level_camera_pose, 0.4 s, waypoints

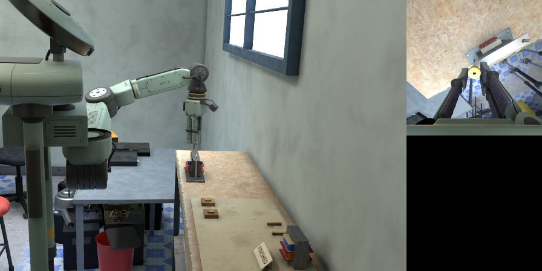R -12 405 1665, 0 100 0, -44 0 -90, 24. Base. Camera 531, 1 23 97, 100 -5 0
R497601666500600500456500410024 B500500500

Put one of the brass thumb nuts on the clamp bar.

R497603666500600500456500410021
